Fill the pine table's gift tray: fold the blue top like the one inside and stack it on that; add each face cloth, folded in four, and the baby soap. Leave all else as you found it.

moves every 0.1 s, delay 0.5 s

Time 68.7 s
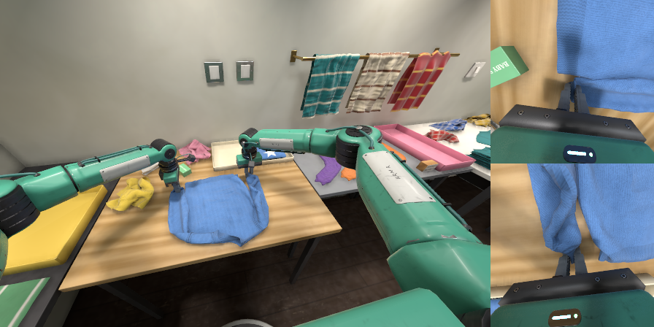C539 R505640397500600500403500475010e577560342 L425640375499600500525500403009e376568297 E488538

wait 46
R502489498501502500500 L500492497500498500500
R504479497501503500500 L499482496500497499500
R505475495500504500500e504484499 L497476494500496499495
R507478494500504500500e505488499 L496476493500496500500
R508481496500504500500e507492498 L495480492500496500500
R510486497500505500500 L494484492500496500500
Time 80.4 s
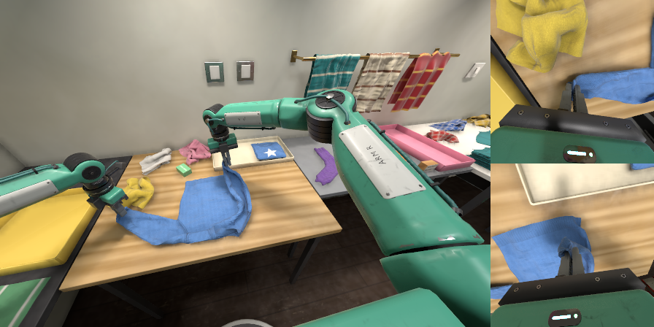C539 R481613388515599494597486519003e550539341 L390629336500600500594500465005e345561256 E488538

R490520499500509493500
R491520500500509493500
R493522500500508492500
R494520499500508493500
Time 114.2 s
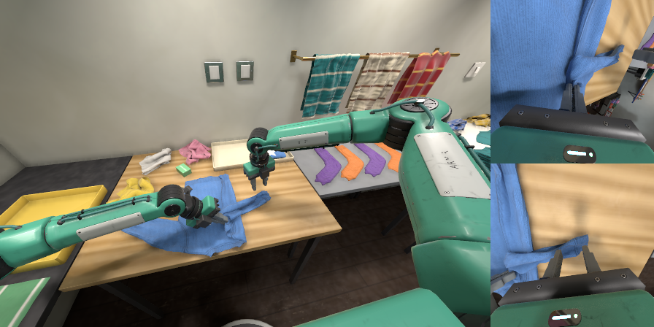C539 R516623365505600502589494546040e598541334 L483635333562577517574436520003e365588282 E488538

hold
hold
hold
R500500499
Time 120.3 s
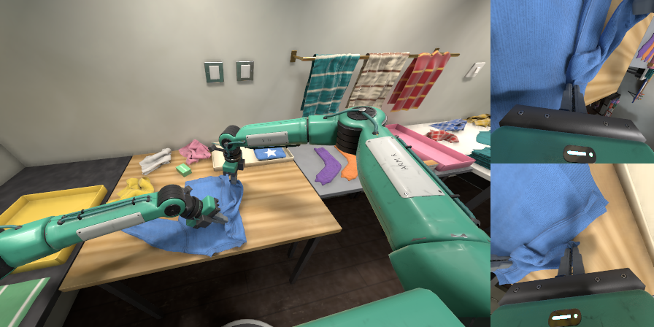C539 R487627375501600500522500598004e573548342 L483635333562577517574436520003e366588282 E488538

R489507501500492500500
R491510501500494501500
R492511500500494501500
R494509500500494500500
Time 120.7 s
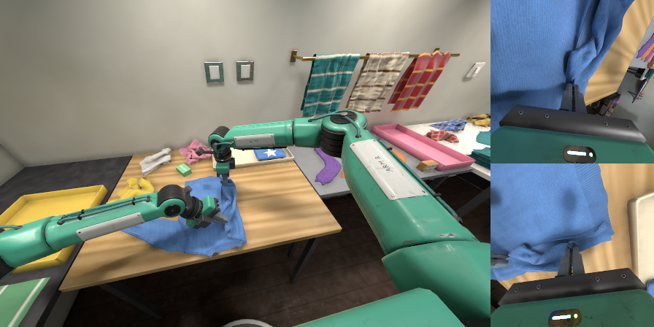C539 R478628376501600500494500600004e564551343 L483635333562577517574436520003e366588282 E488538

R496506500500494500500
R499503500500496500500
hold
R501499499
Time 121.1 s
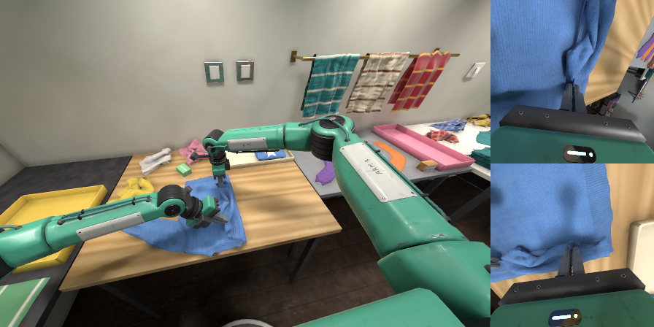C539 R473632377500600500481500598004e558554343 L483635333562577517574436520003e366588282 E488538

hold
hold
hold
hold
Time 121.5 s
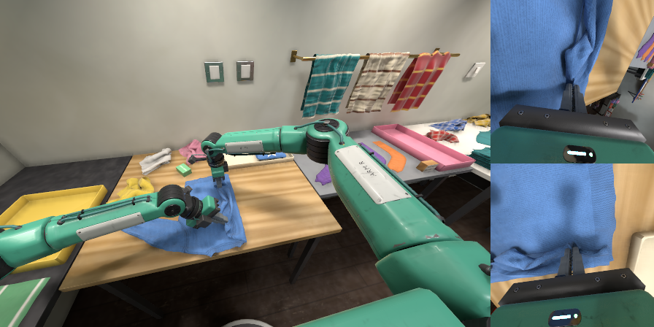C539 R471635377500600500475501597004e556556343 L483635333562577517574436520003e366588282 E488538

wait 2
L500498499500500500510
L500498499500500500513
L499498499
R501499499 L499497498
L497496498500500501500
L495497498499500502504
L493497497499500503500
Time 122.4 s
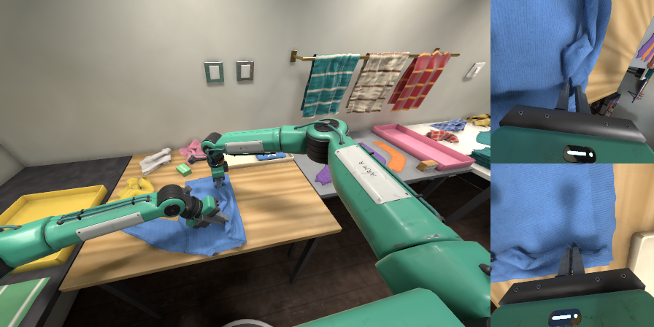C539 R471635377500600500475501597004e556556343 L483635333562577517574436520016e366588282 E488538

L491497496499500503500
L490496496499500503500
R501499500 L490494496499500504504
R500499502 L491491497499500506500
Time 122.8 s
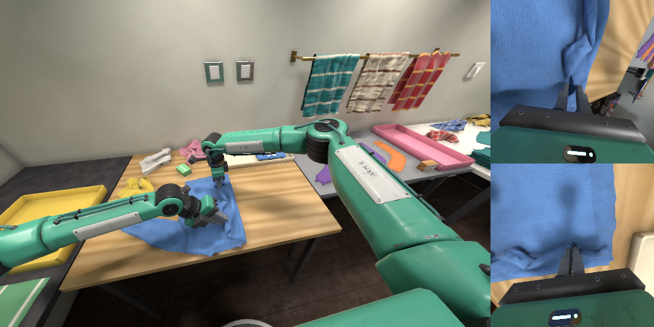C539 R471635377500600500475500597004e556556343 L482634332562577517574436520016e365587282 E488538

R499499504 L491487497498500508500
R497500506 L492483497498500509500
R497500508 L492479497497500509504
R497499508 L491478497497500509500
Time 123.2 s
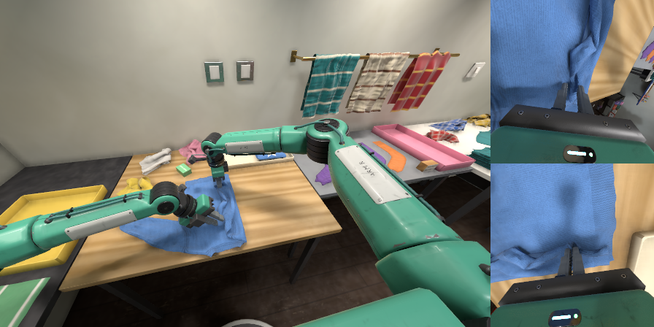C539 R471635377500600500475500597004e556556344 L477632331558580515577440521024e363585281 E488538

R498499507501500500510 L491479498498500509500e504478509
R499500504501500500506 L491483498498500509500e504480508
R500499502500500500510 L490487497497500508500e504485506
R500499500 L489492498498500507500e500490502
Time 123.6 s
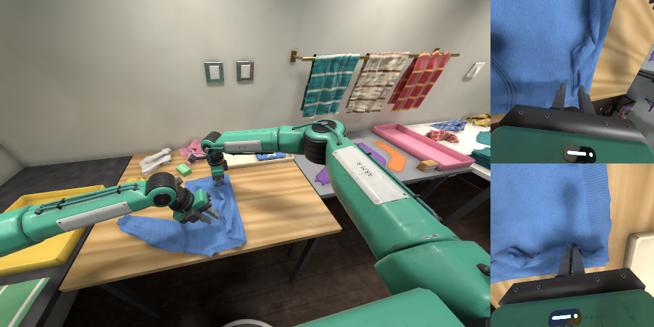C539 R470635380500600499475501597004e554557343 L473626330548587513584450522028e363579282 E488538

R500499500500500500507 L487496500499500505503e497493498
R500498502 L484498503499500504500
R499497504 L483498505499500504500
R499497505 L481498506499500504500
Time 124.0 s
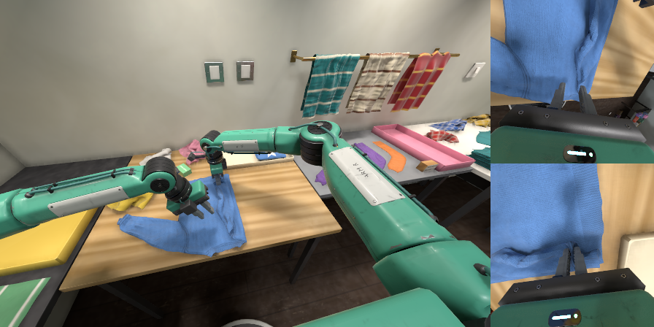C539 R469636383501600500475500597009e552558343 L468619329536593510590463524028e364570286 E488538

R499495506 L479497509499500504500
R499494506 L478497511499500504500
R500492504500500500505 L477498512499500504500
R501488501 L476499513499500504500
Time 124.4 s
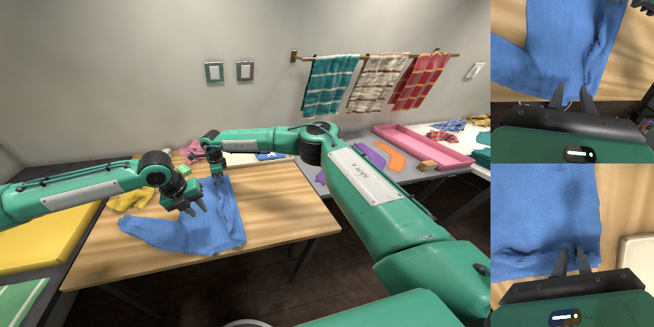C539 R469635384501600500475501597020e551558343 L462617330529595508592470525031e363566285 E488538

R502483500 L476498514499500504503
R503479500 L475498514499500504500
R504476500501500500505 L475498515499500504500
R505479500 L475498516499500504500
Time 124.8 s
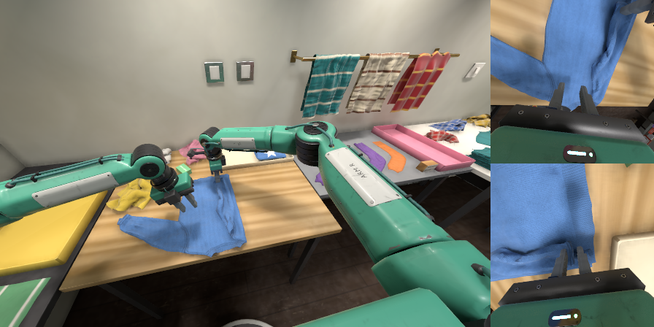C539 R468633387501600499475501597020e549558343 L452616335524597506594476525031e361565283 E488538

R506482500 L476498516500500504500
R508488498499503501500 L477498516500500504500e501494502
R510492494499507501500e510495500 L477498516499500504500
R515494490500509500500 L478498515499500504500
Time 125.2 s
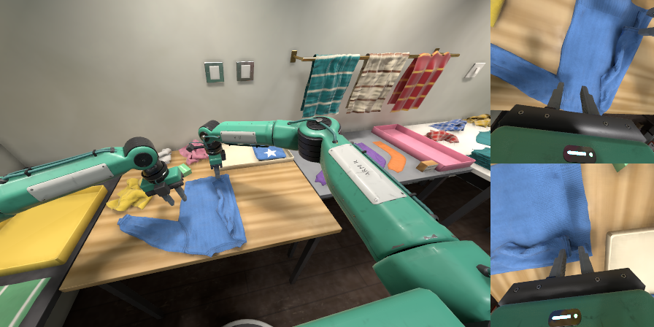C539 R469627387501600500475501597025e550555343 L442616341519598505595480526034e359564280 E488538

R519494486501509500503 L480498513499500504500
R524496481500508500500 L482499512499500504500
R526495479500508500500 L484499512500500504500
R528495476500509500500 L486499510500500504500
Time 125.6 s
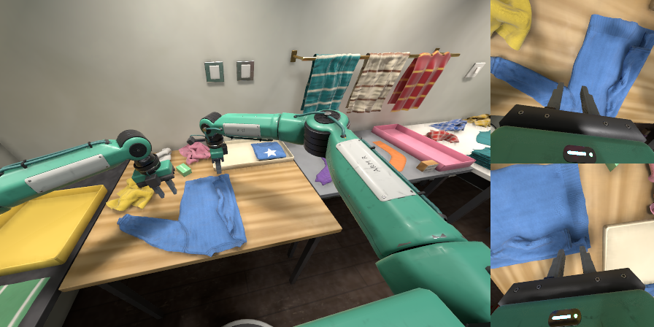C539 R472619387500600499478501598030e553550343 L430615349513599503596487526034e359561280 E488538

R529496474499509500500 L488499508499500504500
R530496473499509500500 L491499506499500504500
R529497473499508500503 L493499505499500504500
R528497474500508500500
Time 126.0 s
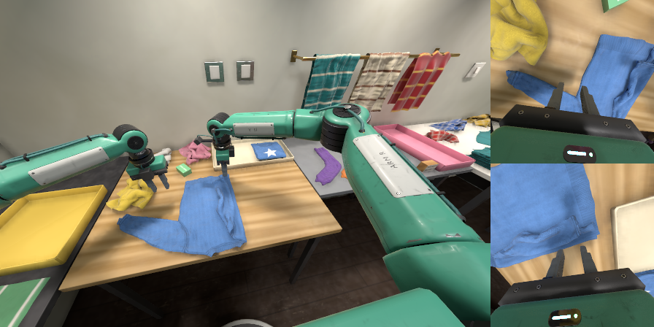C539 R480617380500600500491500600033e563546343 L421615355508600501596492526034e360560281 E488538

R527497476500509500500e526493492 L499498500
R524498478499509500500 L500498499
R520498481499508500500
R515498485500508499500
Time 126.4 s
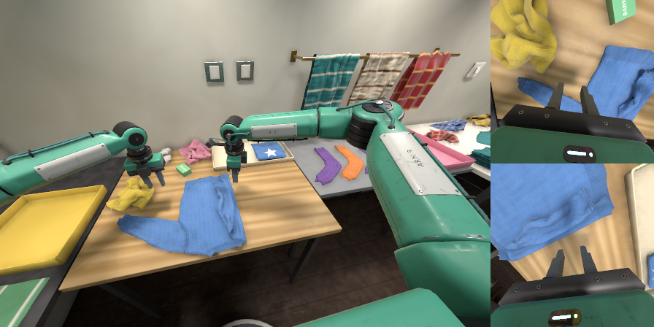C539 R491616371500600500503500600033e578543341 L416615359503600500597497526034e361559282 E488538

R511498489500508499500
R506499494
R502499497
hold
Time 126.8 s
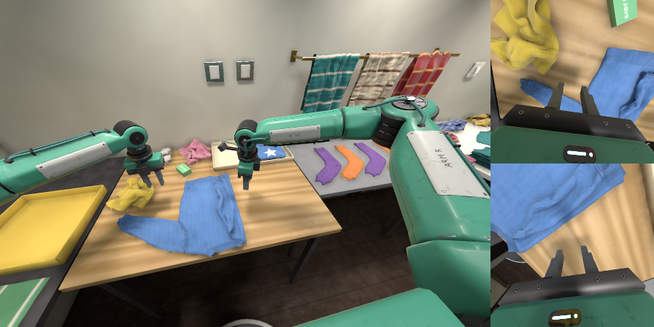C539 R503615359500600500517500598036e591540337 L415615359501600500597499526034e361559283 E488538

hold
R496500497500505500500 L502500500
R490501493500510500500 L504501502
R485502490500512500500 L505502504
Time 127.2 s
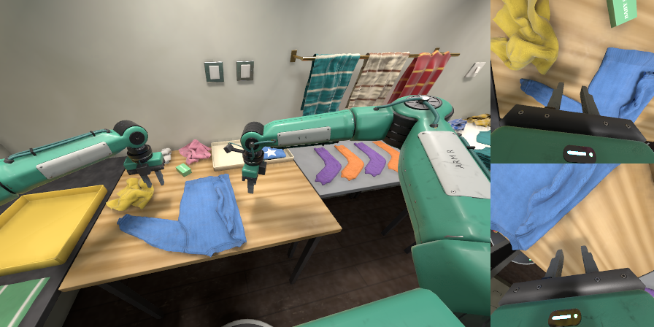C539 R507615356500600500526500597036e596539335 L415615359501600500597499526034e361559283 E488538

R482503488500512500500 L506503505
R478504486500511501500 L507503506
R476504484500511501500 L508504507
R474504483500512500500e472496506 L509504508
R471505482500512500500e469496506 L510505509
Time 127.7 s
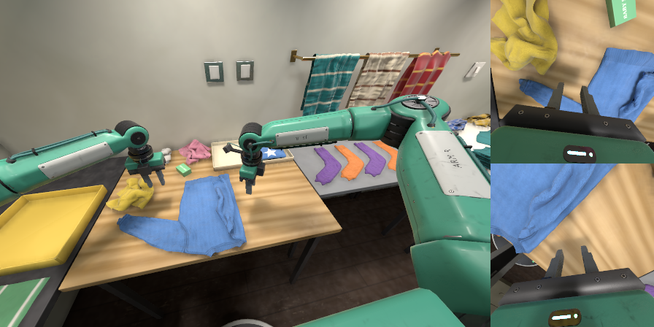C539 R505615354501600500533500594036e594539336 L416615360501600500597500526034e362559284 E488538

R469505481500511500500e468500506 L510505509
R468505480500511500500e467504506 L510505509
R468505479501511500500e464503504 L511505510501500501500
R467505478501511501500 L511505510
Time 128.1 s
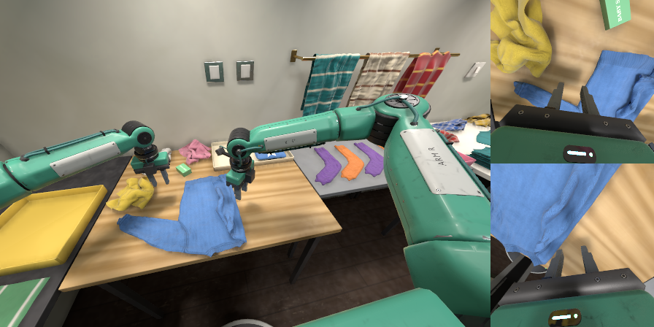C539 R495617349500600500549500587036e586539338 L419617363501600500597500526034e365560287 E488538

R467505479500511501500 L511505510
R467505479500512500500 L511505510
R468506479500512500500 L511505510
R469506480500511501500 L511505510
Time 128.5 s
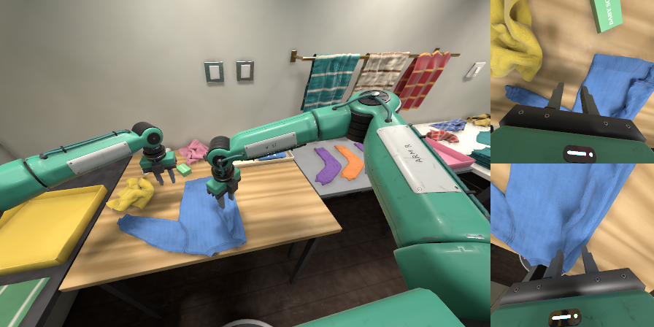C539 R482620341501600499564500577036e571538341 L423620367501600500597499526034e369561291 E488538

R470505481500511501500 L511505509
R472504482500511500500 L510504508e513501510
R474504483500511500500 L509503508
R477504484500511501503 L508503507
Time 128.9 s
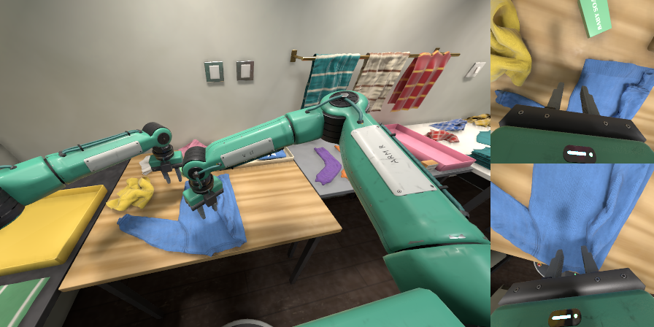C539 R469622333500600500575500567036e555539341 L427622372500600500597500526034e374562296 E488538

R480503487500511501500 L508504506
R483502489501512500500 L507502505
R487501491501512500500 L506501504
R491501493500510501500 L503500502
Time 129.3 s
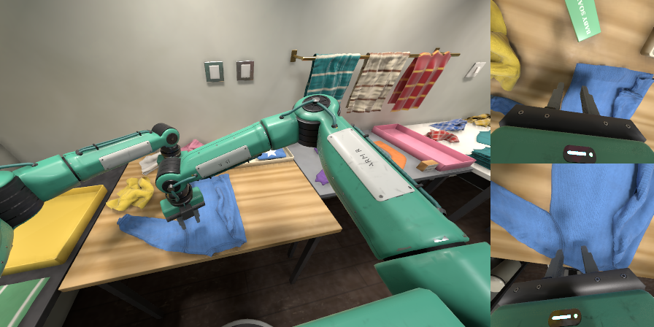C539 R453625324500600500586500551036e541541340 L432625377500600500597500526034e379563300 E488538

R496500496500506501500 L502500501
hold
hold
R501499499500500500500
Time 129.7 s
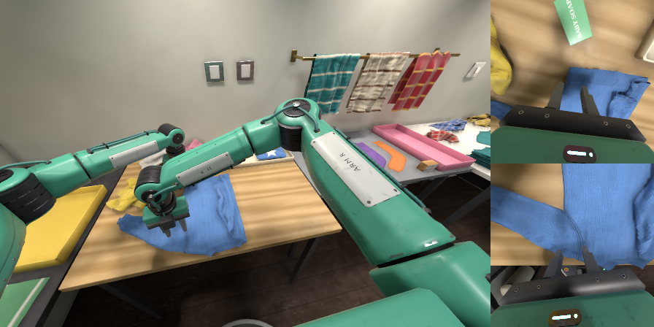C539 R445626319500600500593500537039e530542337 L435627380500600500597500526034e383564302 E488538

R501500499 L501499499
R501504499 L502503499
R502509498 L502508499
R502513497e497505500 L502513499
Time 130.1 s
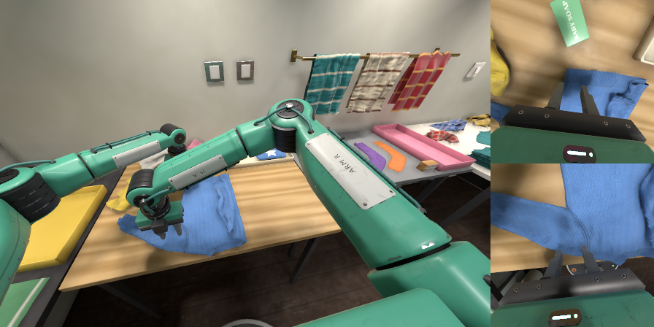C539 R441627316500600500597500525039e528542336 L436627381500600500597500526034e384565303 E488538

R502516497 L503515499
R502515498 L503515499
R502514499 L502513499499500500500
R502512499500499500500 L501512499
R501510499 L501510499
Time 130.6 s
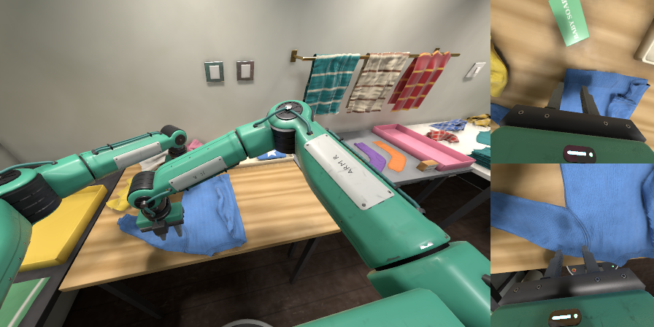C539 R441629316500600500597500525039e527543336 L436629381500600500597500526034e385566303 E488538

R501507499500500500500 L501507499
R501505499500500500497 L501504500
L501502500501500500497
R501503500500500500495 L500502499500500500491
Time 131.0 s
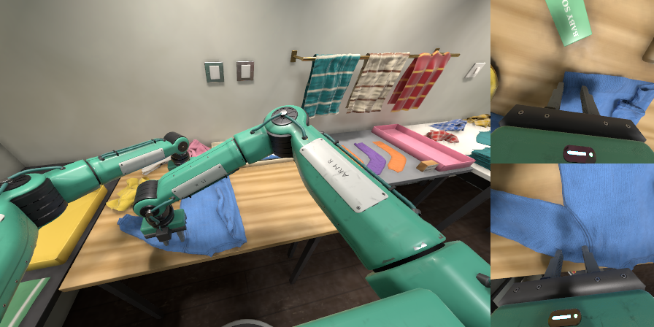C539 R442635315500600500597500525039e526546336 L437636381500600500597500526034e386569304 E488538

R503503500 L501501499
R504503500500501500493 L503501500500500501496
R505503501 L503501500
R506503501500500500493 L503501500500500500494
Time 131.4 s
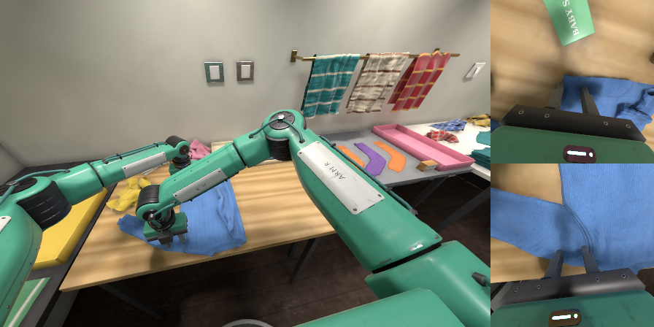C539 R442639315500600500597500526037e525548337 L437640381500600500597500526034e386571304 E488538

R506503501 L504501500
R506503501500500499494 L504501500500500500495
R506503501 L504501500
R506503500500500500496 L504501500500500500497
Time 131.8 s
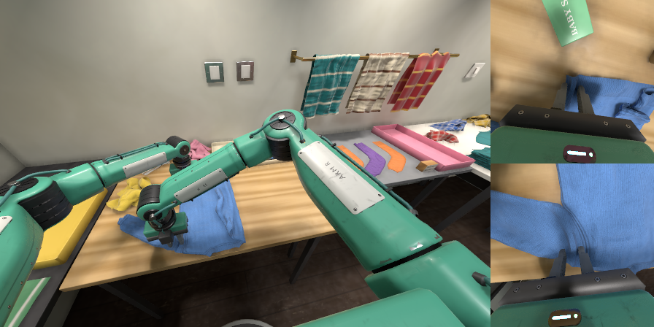C539 R442639316500600500597500525025e526548337 L437640381500600500597500526021e387572304 E488538

R506503501 L505502500
R506503501 L504502500500500501503
hold
L502501499500500500497
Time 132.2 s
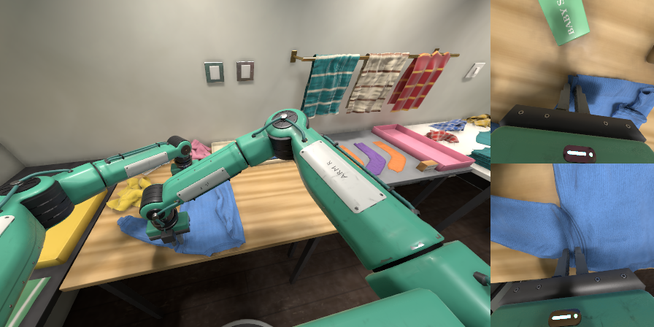C539 R443639316500600500597500525012e527548337 L438640381500600500597500526010e387572305 E488538

R503503500500500499495
hold
hold
hold
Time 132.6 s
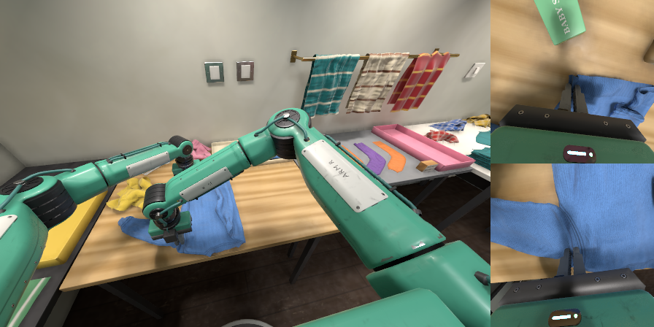C539 R445639317499600500597501525006e529548338 L439640382500600500597500526006e388572305 E488538

hold
hold
R503500500500500501500 L501500500499500501500e505497503
R504496500499500502500 L501497500499500503500
R505491500499500503500 L501494500499500503500
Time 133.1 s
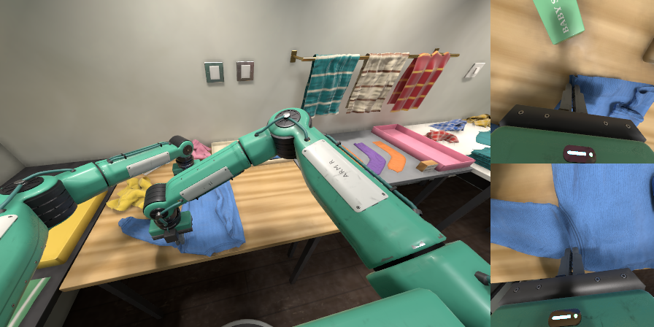C539 R445639317500600500597500525003e529548338 L440640382500600500597500526004e388572305 E488538

R504487500499500503500 L501491499499500503500
R504484500499500503500 L501490499499500503500
R504484500499500503500 L502490499500500503500
R505486500499500503500 L502491500500500503500
R506488500499500503500 L502492500499500503500
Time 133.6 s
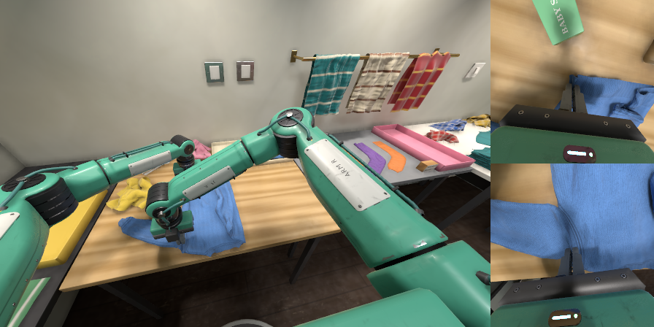C539 R446639317498600499597502525003e530548338 L440640382498600499597502526004e389570306 E488538

R507489501499500505500 L502494500498500505500
R509490502498500507500 L503495500498500508500
R512491502498500508500 L505495501498500509500
R514492502498500508500 L506494501498500509500
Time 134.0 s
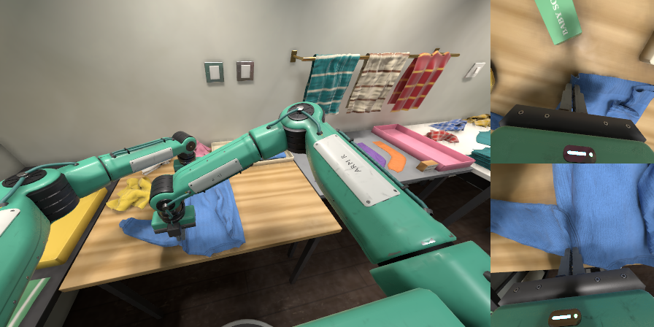C539 R447632317493600498596507525003e535545339 L440636382494600498596507526004e391568307 E488538

R514492502497500509500 L506495500498500508500
R515493503497500509500 L505496500498500508500
R515495503498500508500 L505497501498500509500
R514497503498500508500 L506497501498500509500
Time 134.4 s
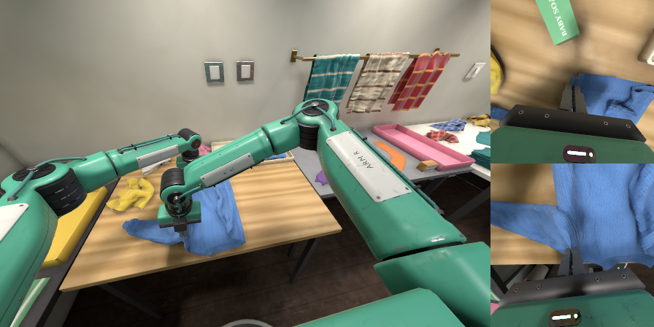C539 R450628318486599496596514525003e543543341 L441634382486599496596514526004e395566309 E488538

R514499502498500508500 L506499500498500508500
R514501502498500508500 L506500500498500507500
R513502502498500507500 L505500500498500507500
R513503502498500507500 L505501500498500508500
